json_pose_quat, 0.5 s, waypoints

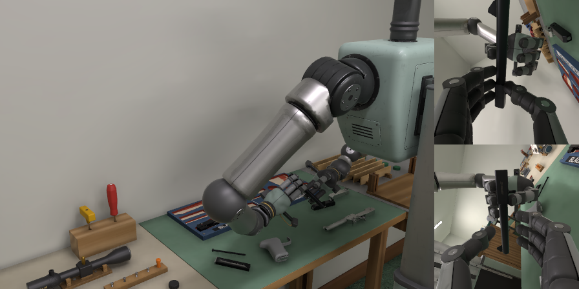R 328 -35 132, -26 97 0, 55 14 -82, 31, tips 0 -26 144, 23 22 146, 0 22 146, -23 22 146. L 355 13 147, 13 -97 19, 59 -8 -81, 12, tips 0 4 143, 23 -23 147, 0 -25 148, -23 -24 148. Base. Camera -533 1021 739, 75 -58 -32, -61 -79 0
{"right": {"position": [0.328, -0.035, 0.132], "rotation": [0.696, -0.643, -0.297, -0.120], "gripper": 0.031, "thumb": [0.000, -0.026, 0.144], "index": [0.023, 0.022, 0.146], "middle": [0.000, 0.022, 0.146], "ring": [-0.023, 0.022, 0.146]}, "left": {"position": [0.355, 0.013, 0.147], "rotation": [0.279, 0.150, 0.620, -0.718], "gripper": 0.012, "thumb": [0.000, 0.004, 0.143], "index": [0.023, -0.023, 0.147], "middle": [0.000, -0.025, 0.148], "ring": [-0.023, -0.024, 0.148]}, "base": [0.000, 0.000, 0.000]}

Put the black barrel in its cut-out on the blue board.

{"right": {"position": [0.333, -0.050, 0.132], "gripper": 0.041, "thumb": [0.000, -0.031, 0.145], "index": [0.023, 0.027, 0.146], "middle": [0.000, 0.027, 0.146], "ring": [-0.023, 0.027, 0.146]}, "left": {"rotation": [0.279, 0.149, 0.620, -0.718], "gripper": 0.000, "thumb": [0.000, -0.011, 0.134], "index": [0.023, -0.021, 0.147], "middle": [0.000, -0.010, 0.144], "ring": [-0.023, -0.012, 0.145]}}
